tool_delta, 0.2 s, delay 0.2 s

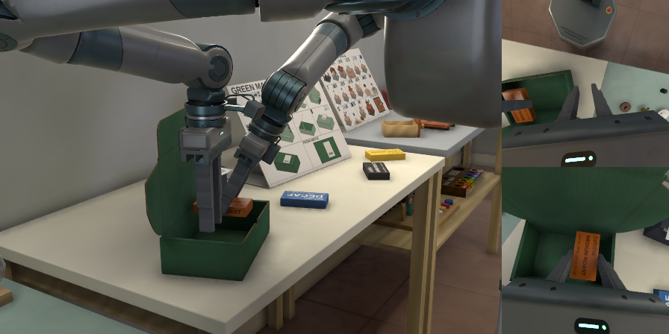R -57 407 1176, -45 89 11, 24 0 97, 59. L -74 363 956, 0 100 0, -24 0 -97, 30. Base. Camera 1278, 0 27 96, 100 2 0

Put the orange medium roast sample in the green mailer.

R468501558500500500498 L500499500 B500500500
